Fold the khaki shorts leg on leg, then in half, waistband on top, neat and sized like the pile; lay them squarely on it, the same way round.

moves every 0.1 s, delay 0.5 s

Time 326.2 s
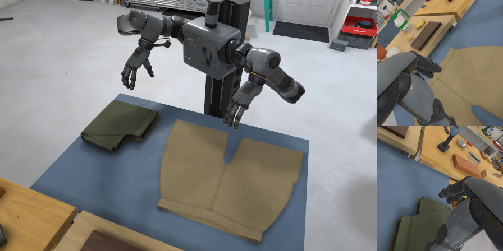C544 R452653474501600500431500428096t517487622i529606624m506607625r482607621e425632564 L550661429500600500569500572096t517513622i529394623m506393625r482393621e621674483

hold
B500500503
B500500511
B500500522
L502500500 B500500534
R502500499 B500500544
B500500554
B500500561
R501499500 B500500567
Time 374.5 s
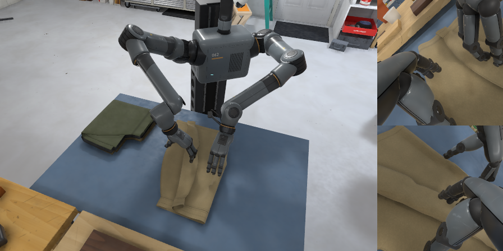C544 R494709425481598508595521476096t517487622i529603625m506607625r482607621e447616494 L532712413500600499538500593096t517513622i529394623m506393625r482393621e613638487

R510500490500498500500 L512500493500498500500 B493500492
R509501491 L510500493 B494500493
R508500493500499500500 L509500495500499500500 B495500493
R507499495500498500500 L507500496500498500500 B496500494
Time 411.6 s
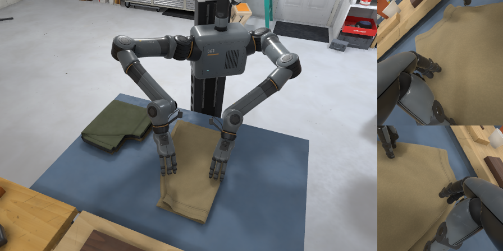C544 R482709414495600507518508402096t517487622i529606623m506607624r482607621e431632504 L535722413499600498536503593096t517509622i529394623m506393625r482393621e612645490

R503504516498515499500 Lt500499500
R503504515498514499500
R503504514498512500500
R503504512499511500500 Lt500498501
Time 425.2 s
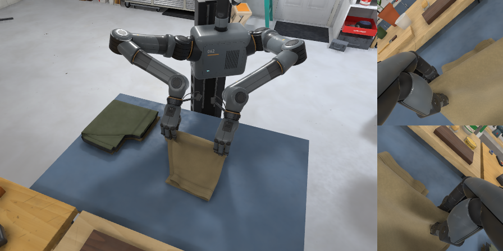C544 R487693431500600500464500407003t516531623i524550625m506551626r487548621e427629513 L535694413500600499536501593003t517462622i524442625m506443624r487447622e614630493

R500481496499499501500 L500480500
R500476497 L500475501
R500476499 L500475501
R500476499 L501476500
R501477499 L501476500e498488503
R501477499501499500500 L501477500e498487504
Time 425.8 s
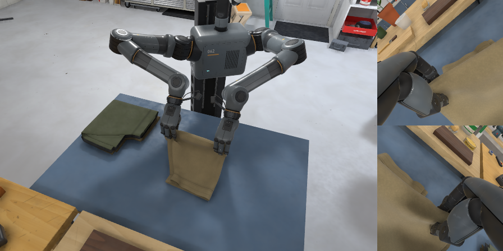C544 R487690430500600500464500407003t516531623i524550625m506551626r487548621e428628513 L534690413500600500536500593003t517462622i524442625m506443624r487447622e614629493

R501477500 L501477500
R500476500 L501477500
R500476499 L500476500500499500500
R501476499 L501476500
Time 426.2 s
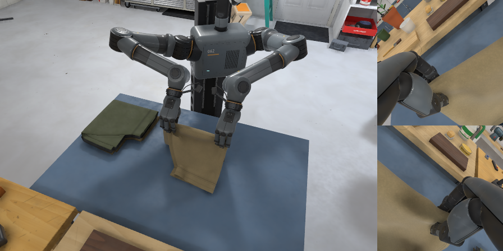C544 R487680429500600499464499407003t516531623i524550625m506551626r487548621e428627514 L535680413500600500536500593003t517462622i524442625m506443624r487447622e614624495

R501478499500499501500 L501477501
R504479496499497501500 L505479500500497499500
R507481492499495500500 L508481499499495500500
R508482490499494500500 L510482499499495500500
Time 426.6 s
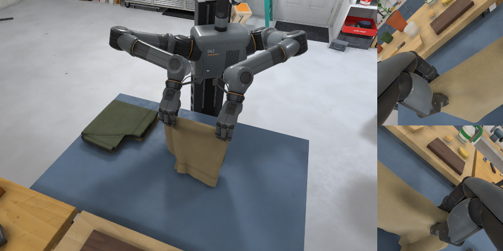C544 R487668429500600500465500406003t516531623i524550625m506551626r487548621e428625515 L535668413500600500535500594003t517462622i524442625m506443624r487447622e613621496

R508483489499494501500 L511484500499494500500e504490506
R511489487498493501500 L514489499499493500500e506491506
R513496486498492500500 L516496498498493500500e508494505
R514499484498492500500e507496490 L517499497498492500500
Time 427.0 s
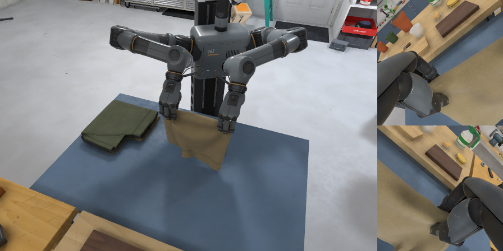C544 R489661427499600499469499405003t516531623i524550625m506551626r487548621e429624513 L537661413500600499531501595003t517462622i524442625m506443624r487447622e613617497

R515499484498492500500 L517499497498492500500
R515498484498492500500 L517498498499492500500i498525488
R515499484498492500500 L517498499498492500500
R515499484498492500500 L516499498498492500500
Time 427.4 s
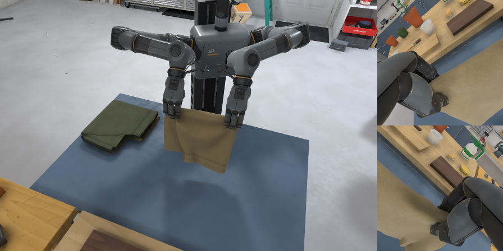C544 R493656421499600497479497402003t516531623i524550625m506551626r487548621e432623508 L542656412500600497522503597003t517462622i524442625m506443624r487447622e615614499

R516499485498492500500 L516499498498492500500
R516499484498491500500m500485492 L515499498499492500500
R516499484497491500500 L515498498498492500500
R516498484497492500500 L515499498498492500500
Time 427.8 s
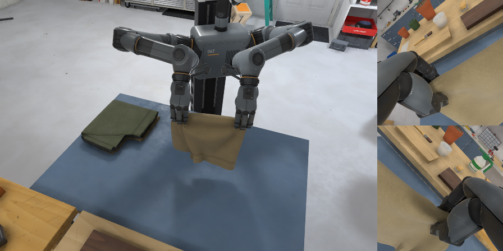C544 R500656414499600495491495401003t516531623i524550625m506551626r487548621e436622503 L550656411500600495510505599003t516462622i524442625m506443624r487447622e619613501

R516498485498492500500 L515499498498492499500
R516499485498492500500 L515499498498492499500t506464481e502495504
R516500484498492499500t506541480 L514498498498492500500
R517499484498492499500 L514498498499492500500m500513494
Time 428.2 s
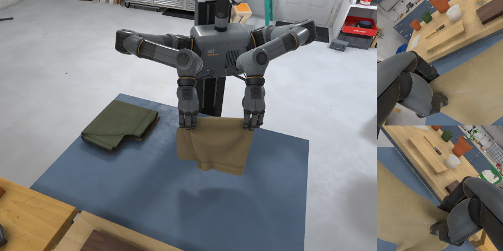C544 R507656406500600492503492400003t516531623i524550625m506551626r487548621e439622497 L556656409500600492498508600003t516462622i524442625m506443624r487447622e622613503

R517498485498492499500 L514499498499492499500
R518498485498492500500e513498490 L514499498498491499500r500503499
R518498484498492500500m500484491 L513499498498492499500
R518498484498491499500 L513498498498492499500
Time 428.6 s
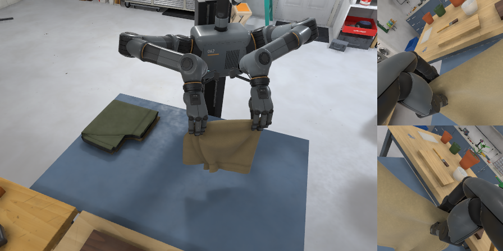C544 R514656399501599489515489402003t517532623i524550625m506551626r487548621e444623492 L563655408502599489486511598003t515462622i524442625m506442625r487447622e623611504

R517499485498491499500 L513498498498492499500
R517499485497492499500 L513499498498492499500
R518498485497492499500 L513499497498492500500
R518498485498492499500 L513499497499492500500
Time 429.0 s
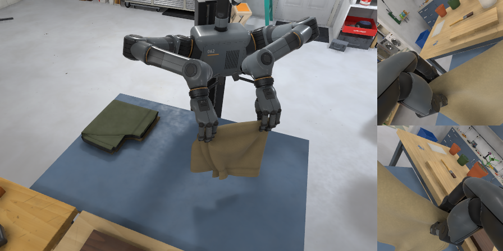C544 R521655392503599487527487404003t517532623i524550625m506551626r487548621e450622486 L569655407504599487474514596003t515462622i524442625m506442625r487447622e624611504

R519499485498492499500 L512499497499492499500
R519499485498492499500 L511499497498492499500e496497500
R518499485498492499500 L511498498498492499500
R518498485498492499500 L511498498499492499500
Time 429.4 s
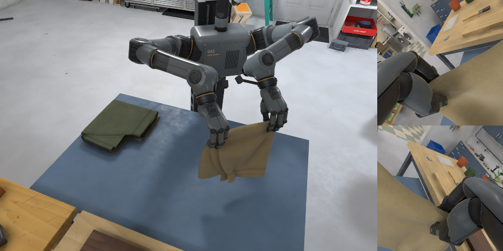C544 R529655385506599485538484409003t517532623i524550625m506551626r487548621e457624481 L575655406506599485463517591003t515462622i524442625m506442625r487447622e624611505

R519498486498492499500 L511499497499492498500
R520498485498492499500 L511499496498492498500
R520498485498492499500 L511499496498491499500
R520498486498492499500 L511499497499491499500
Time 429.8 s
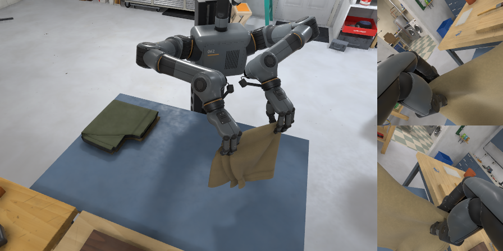C544 R538655377509598484550481415002t517532623i524550625m506551626r487548621e465626476 L581654404510598483451519585003t514462622i524442625m506442625r487447622e623610505

R520498486498492499500 L511499497499492499500
R520498485498492499500 L510499496498492498500
R520493485497492498500 L510499496498492498500
R517484486495494498500 L508499497499494499500r501508496
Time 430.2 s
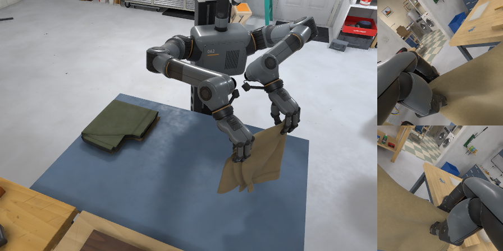C544 R547654371513598483560479423002t517532623i524550625m506551626r487548621e476629471 L586654402513598483441522577003t514462622i524442625m506442625r487447622e621611503

R511496493498496499500e563499509 L506499498499495499500
R504509501501498501500e543501507 L505498500499496499500
R500513502e516503503 L504498499500497499500
R497501499 L502499498500498500500
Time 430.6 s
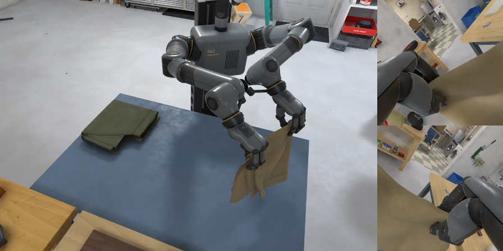C544 R555653365517597482567476430002t517532623i524550625m506551626r487547621e494631469 L590654400517597482433525570003t514462622i524443625m506442625r487447622e619612502

R497500500500500500500
hold
hold
hold
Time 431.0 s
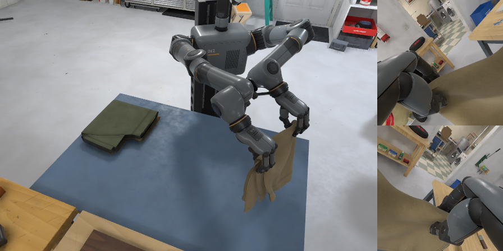C544 R558654363518597482570475433002t517532623i524550625m506551626r487547621e512631471 L593654399519597483429526566003t514462622i524443625m506442625r487449621e617613501

hold
R499498501 L499499501
hold
hold
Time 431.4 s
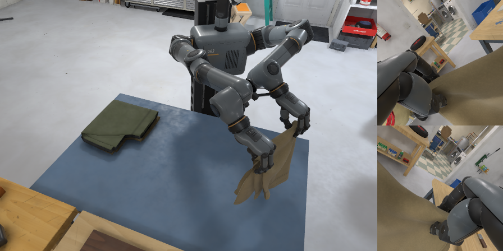C544 R558654363518597482570475433002t517532623i524550625m506551626r487547621e512631472 L592654399519597483429526565003t514462622i524443625m506442625r487449621e617613501

hold
hold
hold
hold
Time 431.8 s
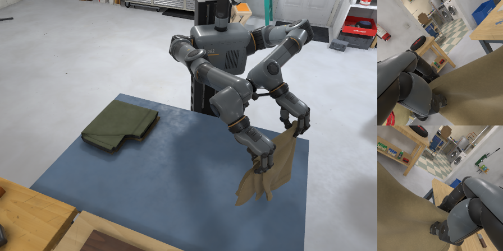C544 R558654363518597483570475433002t517532623i524550625m506551626r487547621e513631472 L592654399519597483429526565003t514462622i524443625m506442625r487449621e617613501

hold
hold
hold
hold
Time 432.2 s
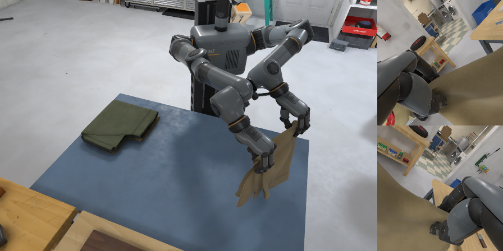C544 R558654363518597483570475433002t517532623i524550625m506551626r487547621e513631472 L592654399519597483429526565003t514462622i524443625m506442625r487449621e617613501

hold
hold
hold
hold
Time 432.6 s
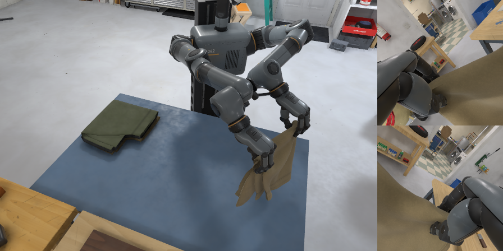C544 R558654363518597483570475433002t517532623i524550625m506551626r487547621e513631472 L592654399519597483429526565003t514462622i524443625m506442625r487449621e617613501

hold
hold
hold
hold
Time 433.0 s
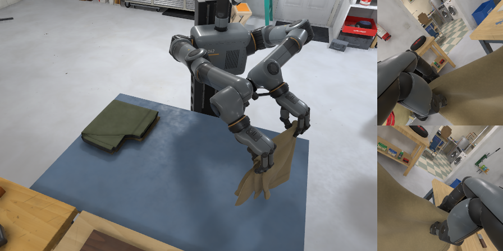C544 R558654363518597483570475433002t517532623i524550625m506551626r487547621e513631472 L592654399519597483429526565003t514462622i524443625m506442625r487449621e617613501

hold
hold
hold
hold
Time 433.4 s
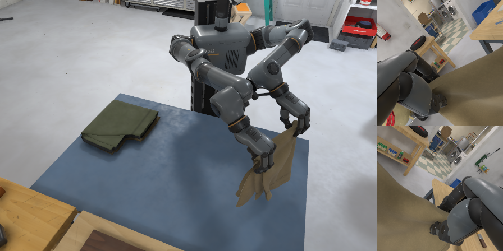C544 R558654363518597483570475433002t517532623i524550625m506551626r487547621e513631472 L592654399519597483429526565003t514462622i524443625m506442625r487449621e617613501

B500500502
B500500507
B500500517
B500500528
R503499501 L503499501 B500500537
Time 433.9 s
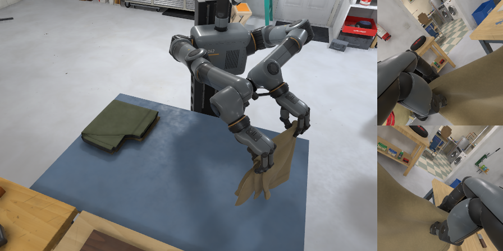C544 R558654363518597483570475433002t517532623i524550625m506551626r487547621e513631472 L592654399519597483429526565003t514462622i524443625m506442625r487449621e617613501

B500500545
R502499501 B500500552
B500500558
L501499502500499500500 B500500564
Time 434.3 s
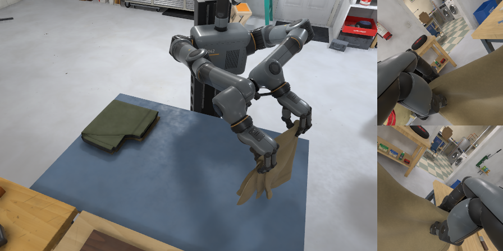C544 R563654364518597483572475435002t517532623i524550625m506551626r487547621e517631471 L597654401520597483427526563003t514462622i524443625m506442625r487449621e620613504

R501498502 B500500570
B500500575
B500500579
B500500581
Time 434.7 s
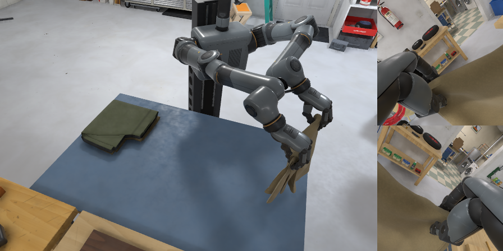C544 R598654371521597486581475447002t517532623i524550625m506551626r487547621e532631468 L625654412522597487418526550003t514462622i524443625m506442625r487449621e630613517

R500499501 B500500583
B500500583
B500500582
B500500580
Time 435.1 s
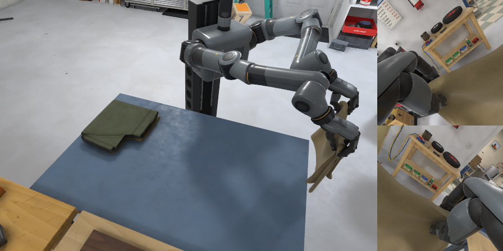C544 R641654388523597491591475467002t517532623i524550625m506551626r487547621e556631469 L658654435525597492408526530003t513462622i524443625m506442625r487449621e640613538

L499499501m500514493 B500500577
Lt509463480 B500500573
B500500567
B500500561
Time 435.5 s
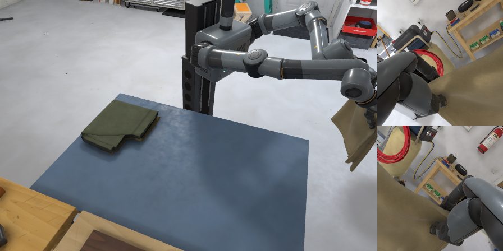C544 R678654414524597496596475487002t517532623i524550625m506551626r487547621e580631475 L685654464526597498404526510003t513462622i524443625m506442625r487449621e645613563

R498498499 B500500555
L498499499i498524489 B500500548
R498499499 B500500539
B500500530
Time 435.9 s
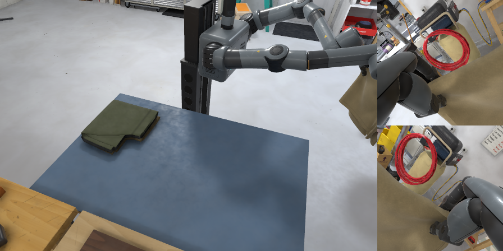C544 R711654450525597502597475509002t517532623i524550625m506551626r487547621e601631487 L706654499525597503404526488002t512462622i524444625m506442625r487449621e645613586

L499499498i498524488m500515493 B500500521
R499499497 B500500512
R498499497 L499499498 B499500504
B496500500
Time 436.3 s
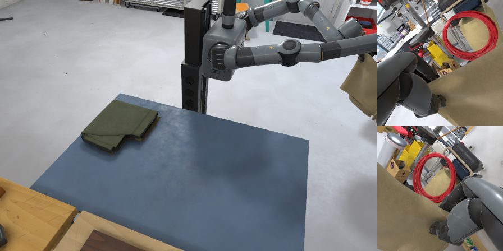C544 R728654478524597506594475524002t517532623i524550625m506551626r487547621e613631497 L716654526525597507407526473002t512462622i524444625m506442625r487449621e642613601

B490500499
B483500499
L497497501 B476500499
B470500500
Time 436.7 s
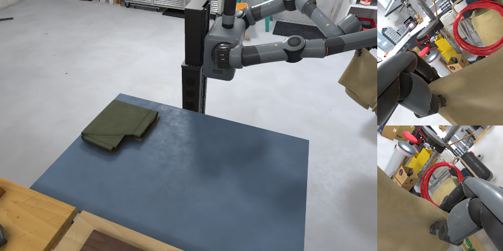C544 R733654488524597507592475529002t518532623i524550625m506551626r487547621e616630501 L718654536524597509409526468002t512462622i524445625m506442625r487449621e640613605

B465500500
R499498500 Lt510462480 B459500500
B454500500
B449500500
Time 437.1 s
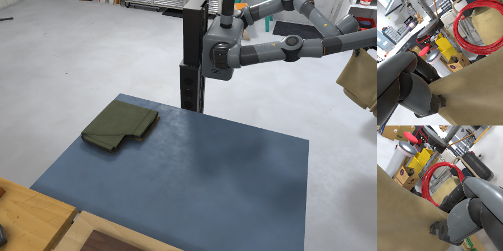C544 R726654490524597507592475529002t518532623i524550625m506551626r487547621e609630503 L712654537524597509409526468002t512462622i524445625m506442625r487449621e634613607

B445500500
B440500500
B437500500
B434500500
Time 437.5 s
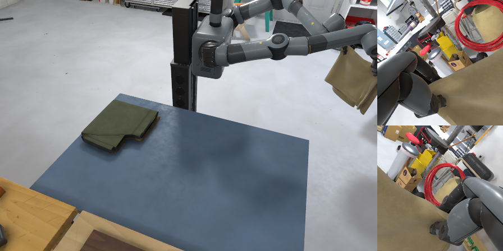C544 R712654494524597507592475529002t518532623i524550625m506551626r487547621e593631507 L697654541524597509409526468002t512462622i524445625m506442625r487449621e617613612

B431500500
B429500500
B428500500
B427500499
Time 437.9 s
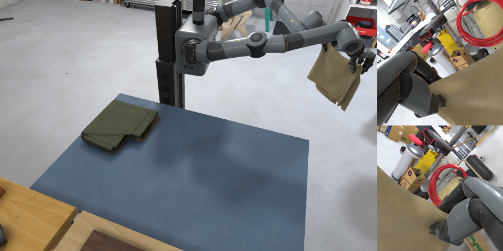C544 R688654501524597507592475529002t518532623i524550625m506551626r487547621e568631514 L674654548524597509409526468002t512462622i524445625m506442625r487449621e593613619

B426500499
B426500500
B427500500
B429500500
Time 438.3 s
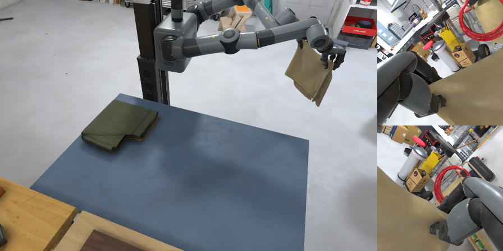C544 R659654509524597507592475529002t518532623i524550625m506551626r487547621e539631523 L645654557524597509409526468002t512462622i524445625m506442625r487449621e563613628

B431500500
B433500500
B436500500
B439500500
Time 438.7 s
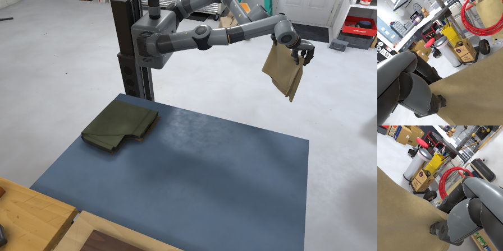C544 R625654520524597507592475529002t518532623i524550625m506551626r487547621e508631532 L610654567524597509409526468002t512462622i524445625m506442625r487449621e533613637

B443500500
B447500500
B452500500
B457500500
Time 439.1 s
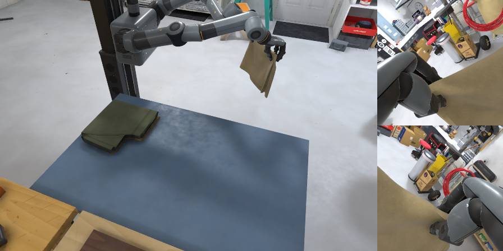C544 R600654527524597507592475529002t518532623i524550625m506551626r487547621e480631541 L585654575524597509409526468002t512462622i524445625m506442625r487449621e505613645

B462500500
B468500500
B474500500
B480500500
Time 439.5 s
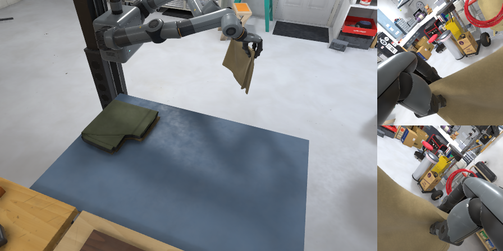C544 R577654534524597507592475529002t518532623i524550625m506551626r487547621e458631547 L562654582524597509409526468002t512462622i524445625m506442625r487449621e482613652

B487500500
B493500500
B498500497
B500500488
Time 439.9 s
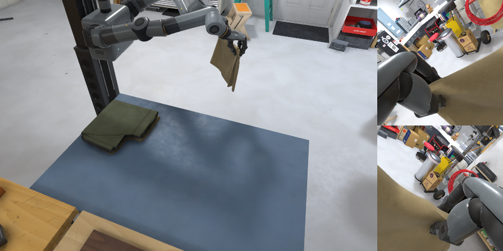C544 R562654539524597507592475529002t518532623i524550625m506551626r487547621e444631551 L547654586525597509409526468002t512462622i524445625m506442625r487449621e469613656

B501500475
R498499498 L498499498500501500500 B500500462
R497499496 B500500450
R497499497 B500500440
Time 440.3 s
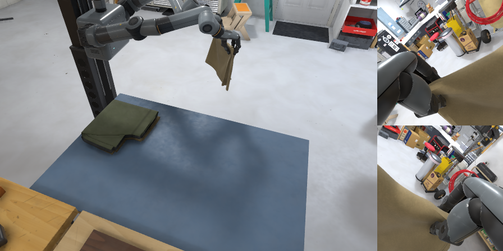C544 R557654540524597507592475529002t518532623i524550625m506551626r487547621e440631552 L542654587524597509409526468002t512462622i524445625m506442625r487449621e465613657

R498499498 L498499498 B500500433
B500500428
B500500424
R498498500 B500500422
